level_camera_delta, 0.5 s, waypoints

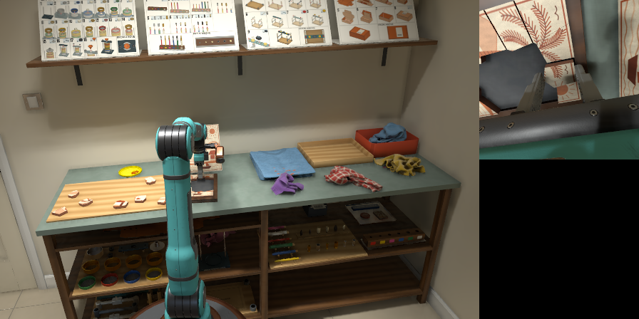R -220 861 1717, 0 100 0, -5 0 100, 47. Base. Camera 905, -1 42 91, 100 3 0

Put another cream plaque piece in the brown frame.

R500512501500500500494 B500500500
